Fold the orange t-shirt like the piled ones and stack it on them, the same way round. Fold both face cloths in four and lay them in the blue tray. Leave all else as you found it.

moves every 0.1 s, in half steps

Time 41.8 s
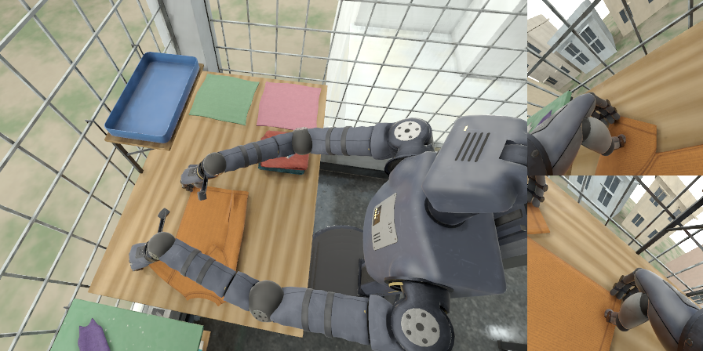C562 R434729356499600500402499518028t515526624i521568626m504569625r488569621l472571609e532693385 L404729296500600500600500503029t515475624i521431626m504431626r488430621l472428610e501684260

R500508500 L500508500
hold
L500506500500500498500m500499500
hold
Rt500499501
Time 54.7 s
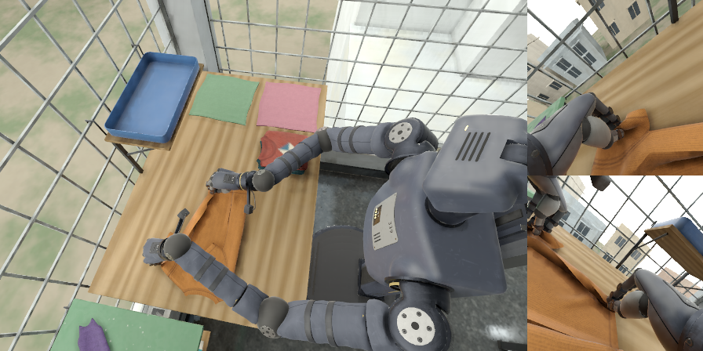C562 R452726353452587509414451515000t515543625i523550626m508552627r488547621l473548610e556710399 L414729299497600501599503487000t515465625i521450626m504450626r487453622l472451609e505695251

Lt504466485i498518492m501507495
Lt505463482i497520491m501509495
Lt505463482
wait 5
L500504498
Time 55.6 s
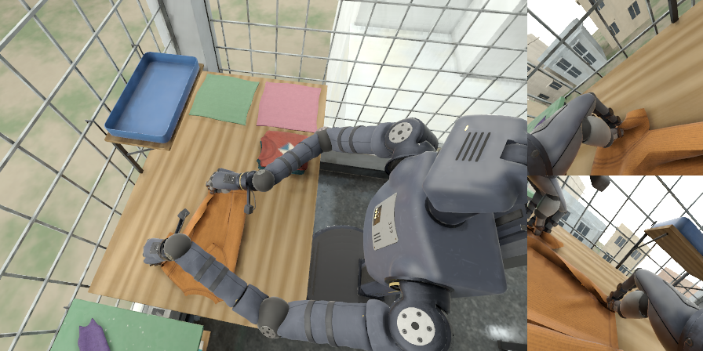C562 R452726353452587509414451515000t515543625i523550626m508552627r488547621l473548610e556710399 L414729299497600500599503487000t515463625i522450626m505450625r487453622l472451609e505696251

L501498496
L501492494i496520490
L503486495501500502500
L505480495m500509495e500500484
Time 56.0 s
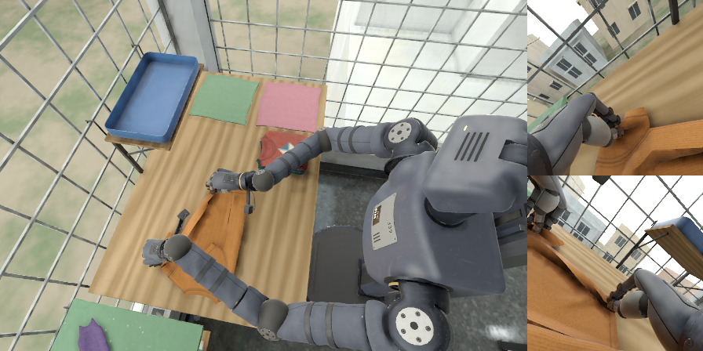C562 R452726353452587509414451515000t515543625i523550626m508552627r488547621l473548610e556710399 L415727298496600501599504487000t515462625i522449626m505450625r487453622l472451609e505696249

L508478494501500504500e499500481
L508476492
L512480493501500504500
L512478493500500506500
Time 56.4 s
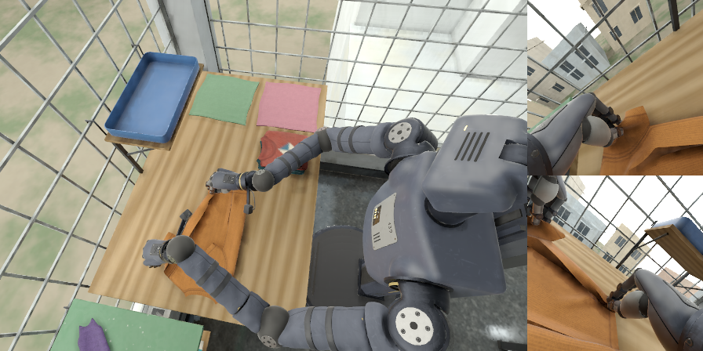C562 R451726353452587509414451515000t515543625i523550626m508552627r488547621l473548610e556710399 L417723297493600501599508487000t515462625i522449626m503451625r487453622l472451609e506697245

L515480491501502504500
L512484493501502504500
L510490494
L505494497
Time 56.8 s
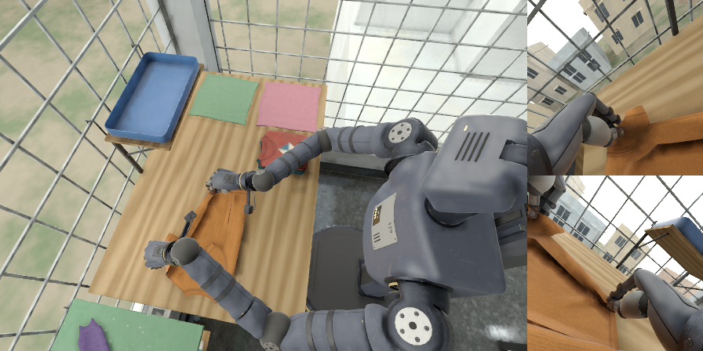C562 R452726353452587509414451515000t515543625i523550626m508552627r488547621l473548610e556710399 L419720295490599502599510487000t515462625i522449626m503451625r487453622l472451609e507699242

L502498500500502500500
hold
hold
L505496497
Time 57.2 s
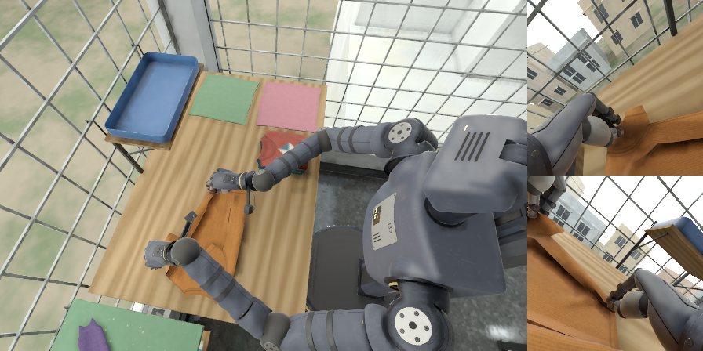C562 R452726353452587509414451515000t515543625i523550626m508552627r488547621l473548610e556710399 L419719296490599502598510486000t515462625i522449626m503451625r487453622l472451609e507699242

L511492497500500502500
L517490496501500504500
L520490495500502506500
L522490493500502506500
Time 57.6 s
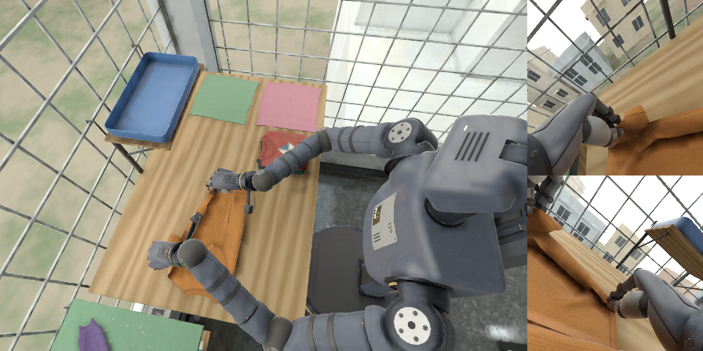C562 R452726353452587509414451515000t515543625i523550626m508552627r488547621l473548610e556710399 L423717295486599502598514485000t515462625i523449626m503451625r487453622l472451609e509701239

L524490494500502506500
L528490495500502506500
L531490493502502507500
L533494494502502509500
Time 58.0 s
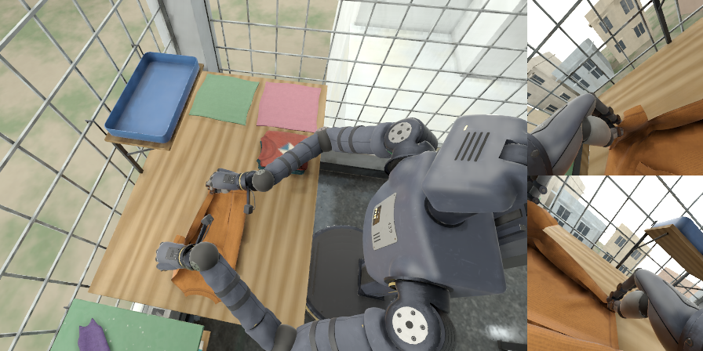C562 R452726353452587508414451515000t515543625i523550626m508552627r488547621l473548610e556710399 L429715293481598504597520484000t515461625i523448626m503451625r487453622l472451609e512704234

L533498492502504509500
L534502494501504511500
L535504492503504511500
L539506493503504511500
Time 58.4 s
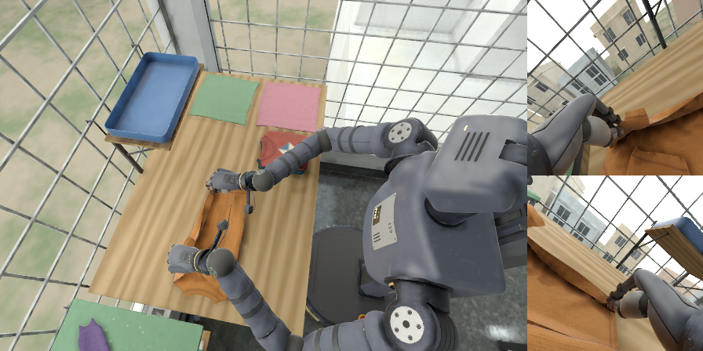C562 R452726353452587508414451515000t515543625i523550626m508552627r488547621l473548610e556710399 L436715292473596506594528482000t515461625i523448626m503451625r487453622l472451609e518709228

L537508491503504513500
L537510493503504513500
L533512494501504511500
L528512495502504509500
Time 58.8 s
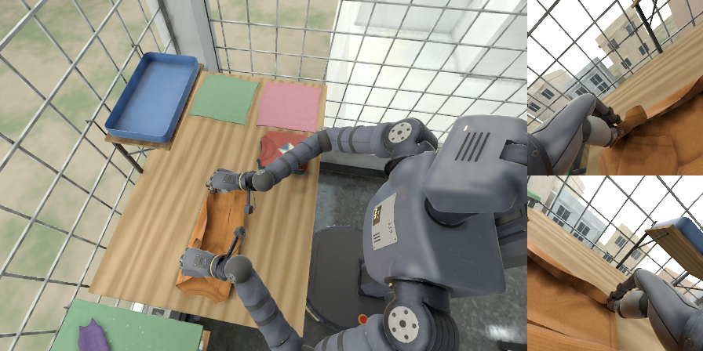C562 R452726353452587509414451515000t515543625i523550626m508552627r488547621l473548610e556710399 L443717291464593509591537479000t515461625i523448626m503451625r487453622l472451609e526714222

L524514494502504509500e526510472
L522514495502504509500
L521516497502502507500
L519516497502502507500
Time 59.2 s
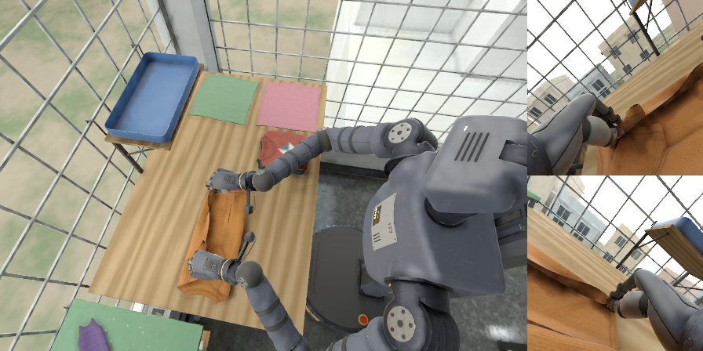C562 R452726353452587509414451515000t515543625i523550626m508552627r488547621l473548610e556710399 L449721290458590511587543478000t515461625i523448626m503451625r487453622l472451609e533717216

L517514498500502506500
L513514497501502504500
L511514497501502504500
L507512498
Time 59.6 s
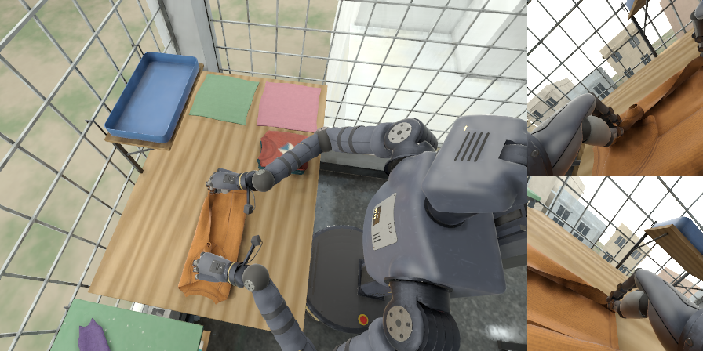C562 R452726353452587509414451515000t515543625i523550626m508552627r488547621l473548610e556710399 L451723289455589512586546477000t515461625i523448626m503451625r487453622l472451609e536718214

L506508500501500502500
L504506501
hold
hold
hold
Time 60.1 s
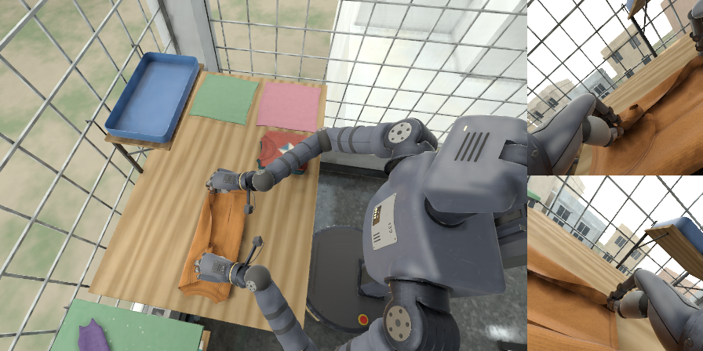C562 R452726353452587509414451515000t515543625i523550626m508552627r488547621l473548610e556710399 L451724289455588513585547478000t515461625i523448626m503451625r487453622l472451609e538719214

R502500500t504531484i496483492m497488493r500502500l499502500 L504498499t504469485i496519492m502506497r500498500l500498500
R504498499t502513493i498496497m496498496r499508501l498509501 L509498498t502485493i498504498m501497499r500493500l499493500
Rt500492499i500511500m496509498r499519502l498516501 L511498497t500505499i498491499m501489500r499483500l499483501
R504498499t500485500i499514500m498513499r500515501l500514500 L511498497t499512500i498486500m500484501r500486500l500482500
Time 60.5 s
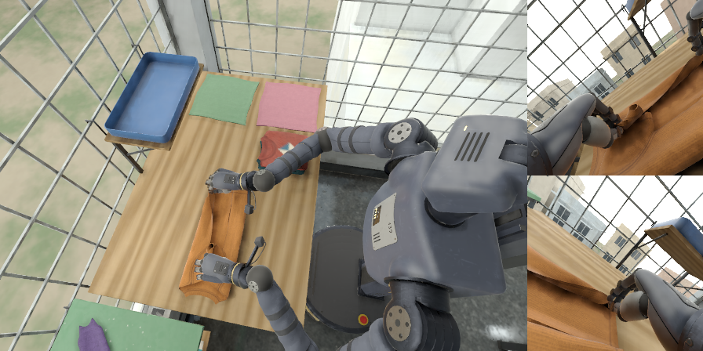C562 R452726353452587509414451515000t514541623i522555625m504557625r487559623l471560610e556711399 L453724289455588513585547478002t515461623i521445626m504444624r487443622l471440610e538719213

Rt502482500i498517500m499513499r501509499l501510499 L511498499t500515501i498485499m500485501r501491499l501488500
R504498501t500488501i498510500m500508500r501505499l501505499 L511498499t500511501i499489499r501493500l501494499
R504498499t500496500i499504500m500502500l501505499 Lt500503500i500497499m500498500
Ri500499500
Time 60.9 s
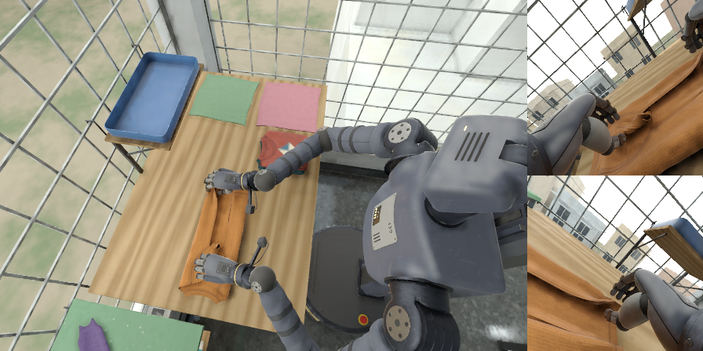C562 R453725353452587509414451515026t515526624i521567625m504567625r488566622l473568609e557711399 L455724288455588513585547478025t515473624i521433625m504433625r488433622l472431609e539720213

R502498499t500501500l500502500
R504498499
hold
hold
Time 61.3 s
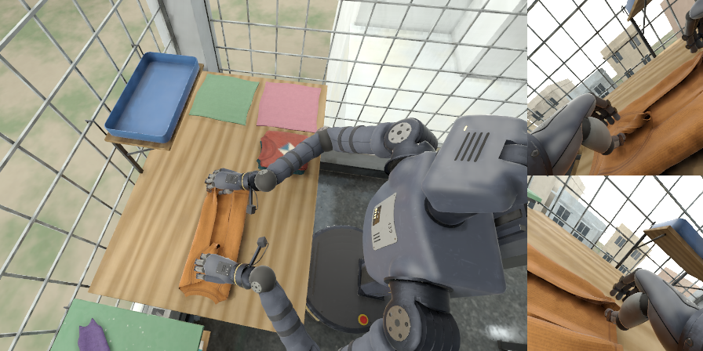C562 R454725353452587509414451515024t515527624i521566625m504566625r488567622l472569609e557711399 L455724288455588513585547478024t515473624i521433625m504434625r488433622l472431609e539720213

hold
R494498499499500489500 L489498503497500489500
R490496498496500476500 L478498507493500480500
R488494497494500474500e462472494 L473498508494500476500
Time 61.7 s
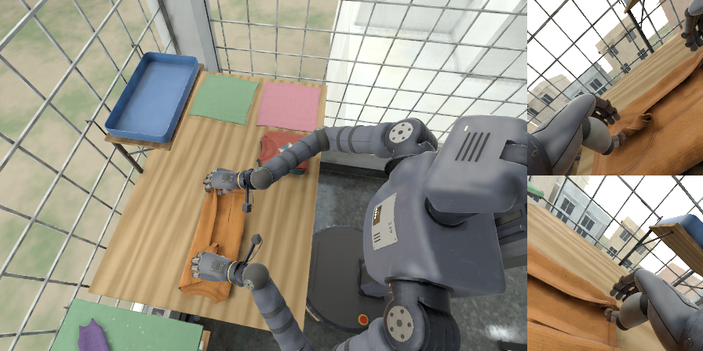C562 R453725352462592507409461516024t515527624i521566625m504566625r488567622l472569609e554709398 L452724289464593510590538476024t515473624i521433625m504434625r488433622l472431609e535718215

R490496498496500474500 L476498506494498474500
R493496496496500474500 L481496503494498476500
R495496497494500474500 L484496504494498476500
R496498499494500476500 L487498503494498476500
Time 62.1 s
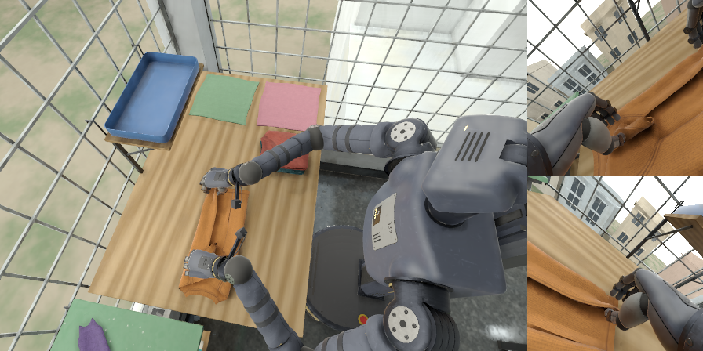C562 R452725352480598503404480517024t515527624i521566625m504566625r488567622l472569609e546704396 L448724290482598505595519476024t515473624i521433625m504434625r488433622l472431609e525714221

R496498499496500476500 L489498503494496476500
R496500501496500476500 L493500502494496476500
R496500499496500476500 L495502503494496476500
R498504500496500474500 L498506501494496474500
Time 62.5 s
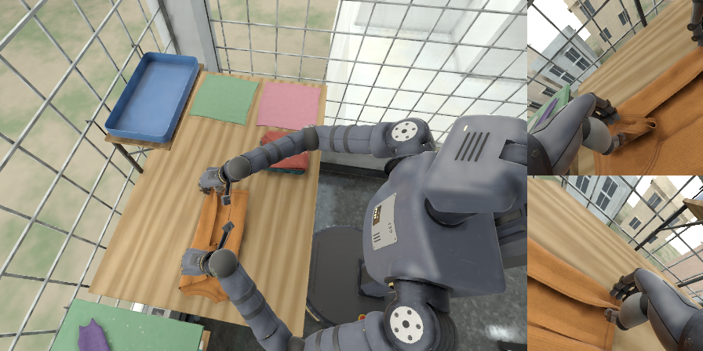C562 R452725351498600500402498518024t515527624i521566625m504566625r488567622l472569609e541700393 L448724290500600500598500479024t515473624i521433625m504434625r488433622l472431609e519710227

R500506500496500476500 L500508502494494474500
R502506500495500478500 L500508500494494476500
R502504500496500483500 L504508501497496481500
R504504499499500489500 L509504498497498487500
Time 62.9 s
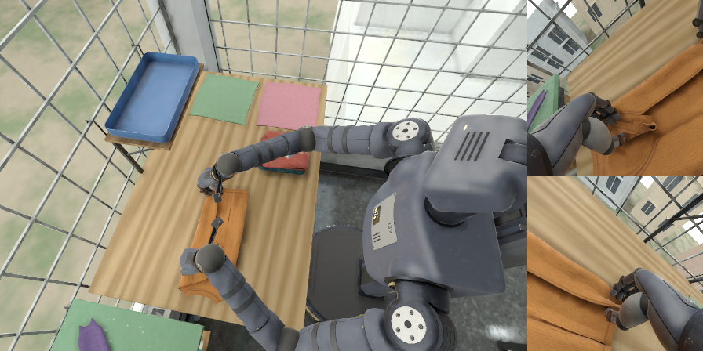C562 R453726351513599497402513518024t515527624i521566625m504566625r488567622l472569609e537697390 L449726290517598498597483482024t515473624i521433625m504434625r488433622l472431609e514707232

R507502498500500494500 L513500497498500493500
R511500499500500494500 L517498498499500496500
R511500499 L522500495499500496500
R511500499499500498500 L526500494
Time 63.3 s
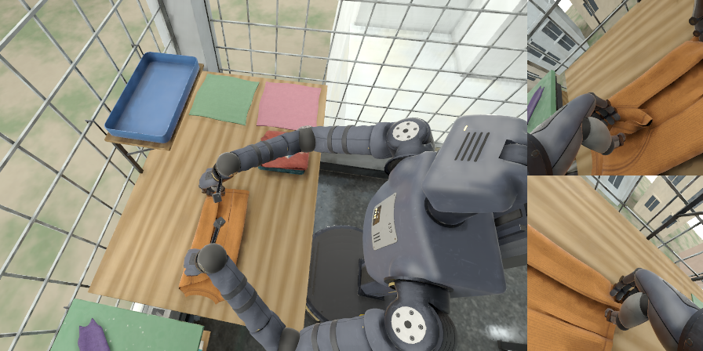C562 R455727351517599497403517517024t515527624i521566625m504566625r488567622l472569609e536697390 L453726290521598497596479483024t515473624i521433625m504434625r488433622l472431609e515707232

R513500497499500498500 L529500493499500498500
R515500498500500498500 L531500493e508504484
R515500498500500498500 L531500491500500498500
R515500498 L529500493500500498500
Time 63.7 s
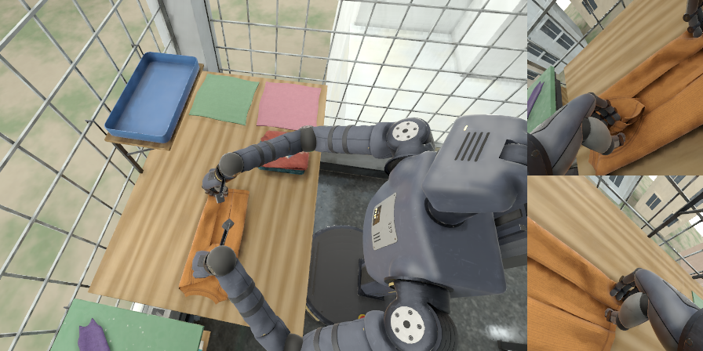C562 R458726350518598497403518517024t515527624i521566625m504566625r488567622l472569609e537697391 L460726288522598496596478483024t515473624i521433625m504434625r488433622l472431609e517708229

R515500498 L529500493
R515500498 L531500493
R515500498500498498500 L533500492500502500500
R515498500500496498500 L533498492
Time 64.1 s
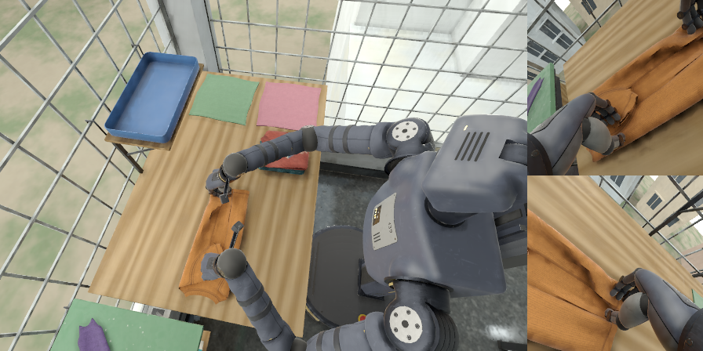C562 R461726350519598497403519516024t515527624i521566625m504566625r488567622l472569609e539699392 L466726286522598496596478482024t515473624i521433625m504434625r488433622l472431609e520711226

R515498500500496500500 L531498491500504498500
R515500498500496500500 L529500493
R515500498500496500500e505500512 L524498494500504500500
R513498497500496500500 L517498496500506500500
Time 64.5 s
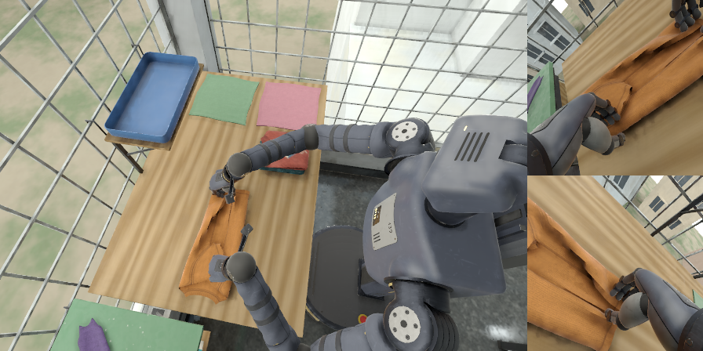C562 R464726350518598498403519514024t515527624i521566625m504566625r488567622l472569609e540699394 L472726285522598496595478479024t515473624i521433625m504434625r488433622l472431609e523712223

R514496495500496500500 L509498496
R514496495500494500500 L503496497500506500500
R514494495500492500500 L500494498500508500500
R512492493500490502500 L499492496500510502500
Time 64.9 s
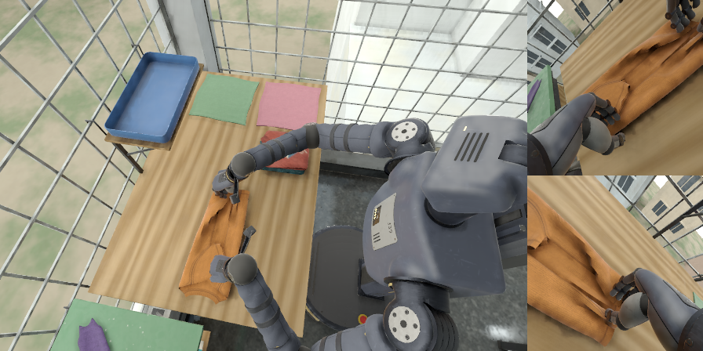C562 R467725348518598499402518509024t515527624i521566625m504566625r488567622l472569609e542699395 L473725284521598495594478474024t515473624i521433625m504434625r488433622l472431609e523712222

R513488491500490502500 L497488495500510502500
R513486489500488502500 L496486493501512502500
R511484488500486502500 L496484493501514504500
R512482486499484504500 L494482490501516504500
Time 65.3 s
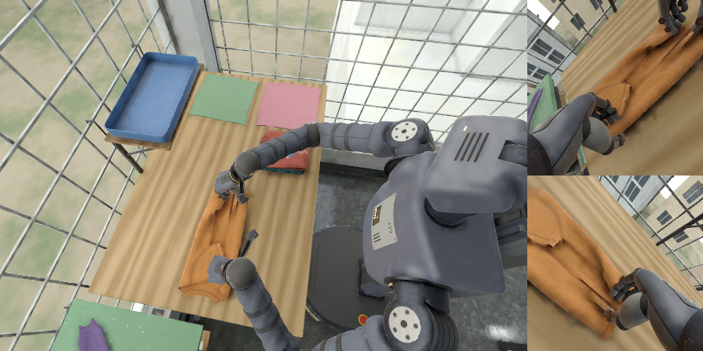C562 R470722346516599500401516499024t515527624i521566625m504566625r488567622l472569609e542699397 L472722283518598493592481465024t515473624i521433625m504434625r488433622l472431609e522711219

R512478486501482504500 L492478490503518505500
R510476484501482504500 L489476487503518505500
R509474482499480506500 L487476486503520505500
R509474482499478506500 L485474486503522505500
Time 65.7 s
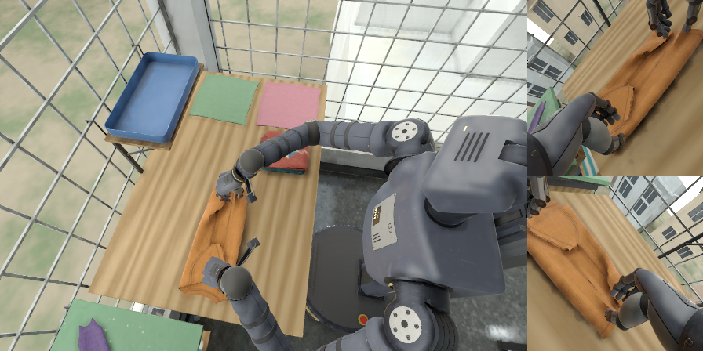C562 R472717343512599502402512484024t515527624i521566625m504566625r488567622l472569609e542698398 L469716280514599493586485452024t515473624i521433625m504434625r488433622l472431609e522708216

R511472482499478506500 L483472487505522505500
R511470482499476506500 L479472484504522507500
R509468480499474506500 L477470486504524507500
R507466479497474505500 L475468485505526505500
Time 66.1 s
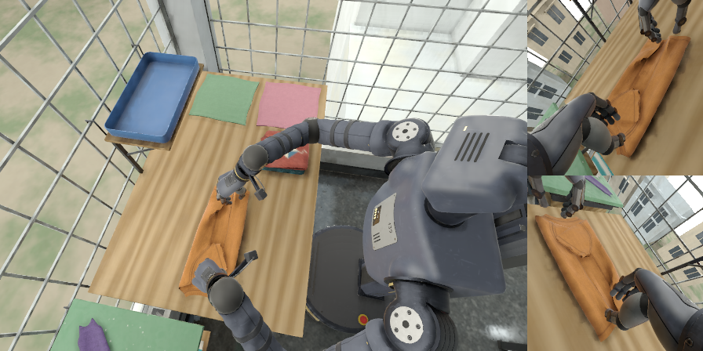C562 R474710338507600503406508466024t515527624i521566625m504566625r488567622l472569609e541696399 L464710277507600494577490436024t515473624i521433625m504434625r488433622l472431609e520704212

R507468481497476505500 L472470487505524505500
R505480489499486504500 L484480492503516503500
R503494497500496502500
hold
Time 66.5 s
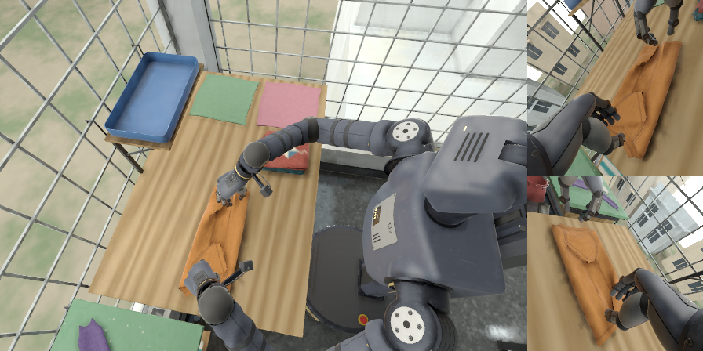C562 R475707336504600503409505458024t515527624i521566625m504566625r488567622l472569609e541695399 L461707275505600495570493429024t515473624i521433625m504434625r488433622l472431609e518701211

hold
R501500504500494500500t500496500i500504500m500504500r500504500l500504500 L495502511500504500500t500504500i500496500m500496500r500496500l501496500
R502500507500488500500t500492500i500508500m500508500r500508500l500508500 L492502523502508500500t500508500i500493500m500492500r500492500l501492500
R506502510498484501500t500493500 L492500531501512502500
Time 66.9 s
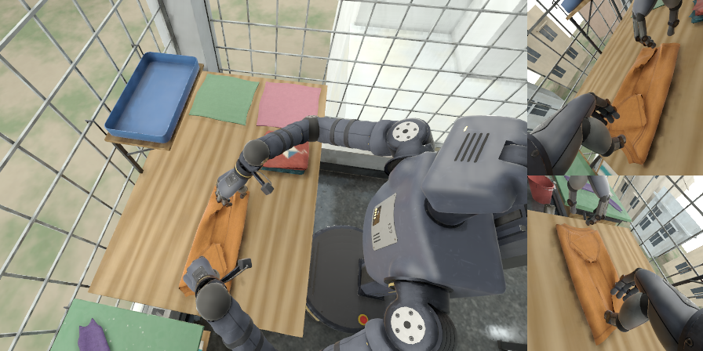C562 R475707337504600503412505453035t515522624i521572626m504572625r488572622l472574609e541695400 L460707278505600496567494426034t515478624i521428625m504428625r488428622l473425609e517701213

R507504512498480501500 L491498537500514502500l500496500
R507504512500478502500 L490498541500516500500
R507504512500478502500 L489498545502518500500
R509504513500476500500 L488500548501518502500
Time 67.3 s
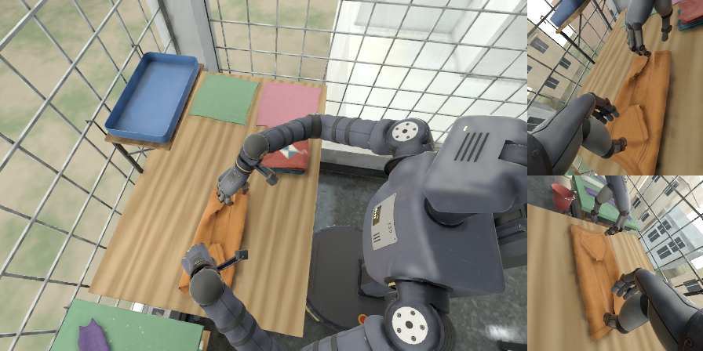C562 R477708340502600502421503439040t515520624i521574625m504574625r488575622l472577609e544695403 L458707288504600495557494418040t515481624i521426625m504426625r488425622l473423609e513700219

R509504513498474500500 L487500552501518502500
R509506515498474501500 L488500557502520500500
R509508515500474502500 L488500561502522500500
R507508514500476502500 L488500563501522502500
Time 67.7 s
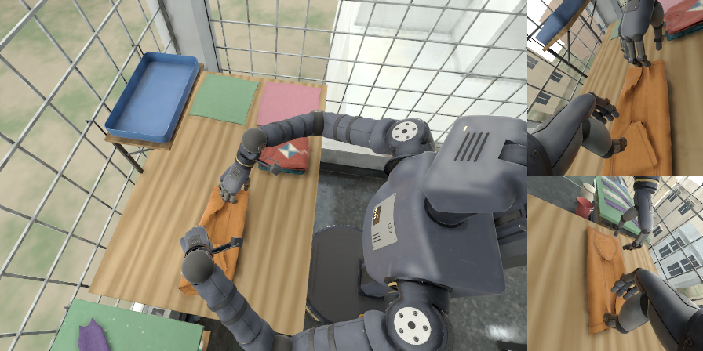C562 R478709343501600502435502424040t515520624i521574625m504574625r488575622l472577609e547695406 L455707300502600496544495410040t515481624i521426625m504426625r488425622l473423609e509698229

R505508512498476501500 L490500563503522503500
R506510510498476500500 L493500566504522501500
R504510509500478500500 L494500571502522500500
R501512511500480500500 L495506577502522500500
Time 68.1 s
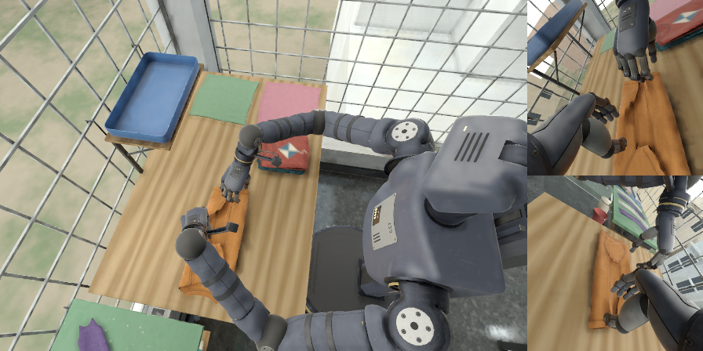C562 R479711345500600502449501414040t515520624i521574625m504574625r488575622l472577609e548695407 L453707315501600497528497404040t515481624i521426625m504426625r488425622l473423609e505695240

R503514511498482500500 L495510583504522501500
R504516509498482500500 L499514586504524501500
R502516509500482502500 L500516587503524503500
R500516506500482502500 L501520585501522502500
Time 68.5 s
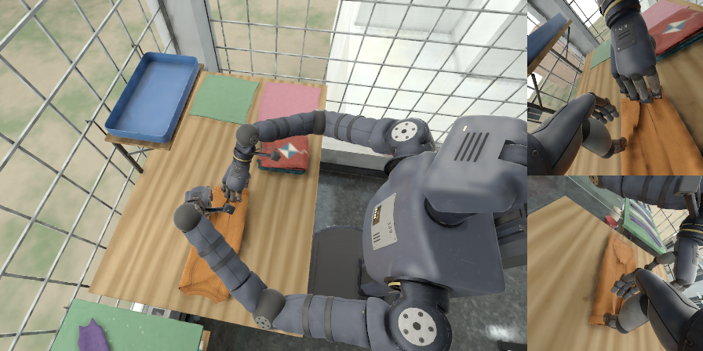C562 R479715347500600501461501408040t515520624i521574625m504574625r488575622l472577609e549696408 L452711334500600499511499401040t515481624i521426625m504426625r488425622l473423609e503690255

R500518506498484500500 L501522579502520500500
R501518504498488500500 L501524568502518500500
R501518504500490500500 L502526556502514500500e500470541
R500518502 L500524539502510500500e498472522
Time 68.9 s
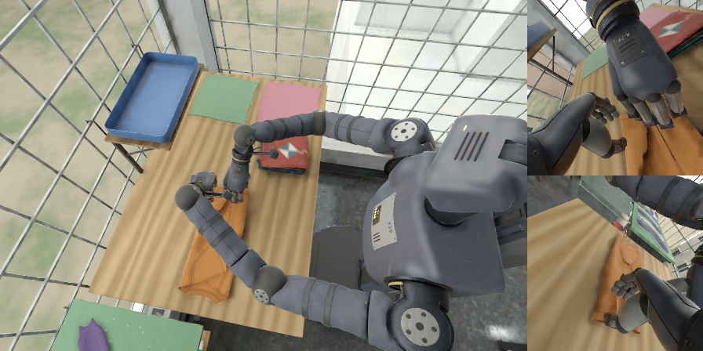C562 R480719348500600500470500405040t515520624i521574625m504574625r488575622l472577609e549696407 L453716349501600499498499400040t515481624i521426625m504426625r488425622l473423609e503684269

R500520500500496500500 L498524522501508502500e497480512
R500522498500496500500 L500528515502506500500e498490508
R499522498 L499530512502504500500e499492506
R499520498500498500500 L500530508e499496506
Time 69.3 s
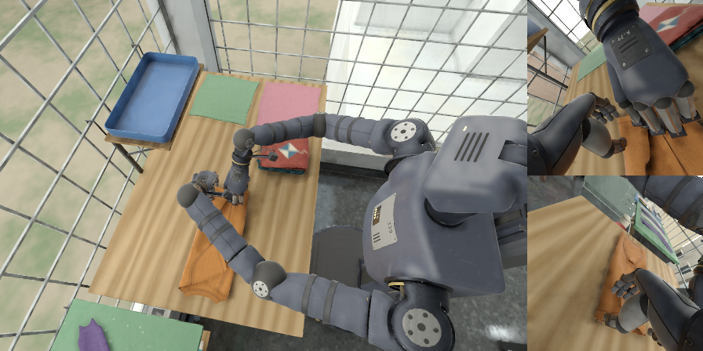C562 R479724348500600500472500404040t515520624i521574625m504574625r488575622l472577609e550698406 L452723352500600500494500400040t515481624i521426625m504426625r488425622l473423609e502680271

R500518498 L500526506500502500500e501494504
R500516498 L501522502e500496502
R500516500 L500518502e500498500
R500514500 L498516500
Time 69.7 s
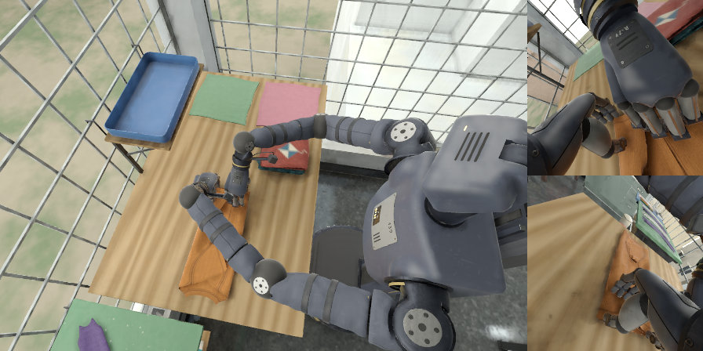C562 R479727348500600500472500404040t515520624i521574625m504574625r488575622l472577609e551699406 L453727353500600500493500400040t515481624i521426625m504426625r488425622l473423609e502679272

R500512500 L500512500
R500508500 L500508500e498496500
R500506498 L500508500e497492495
R500506498 L500506498
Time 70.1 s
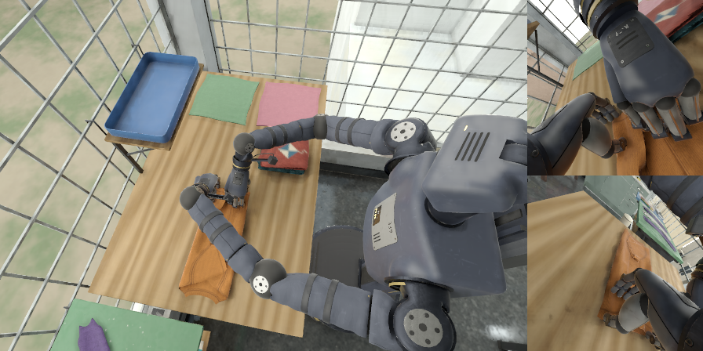C562 R479729348500600500472500404040t515519624i521574625m504574625r488575622l472577609e551700406 L453729353500600500493500400040t515481624i521426625m504426625r488425622l473423609e502679272

R500508500 L500506498
hold
Li500499501
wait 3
R500508500t500506500i500495500m500495500r500494500l500495500 L500504500t500496501i500506500m500505500r500505500l500505500
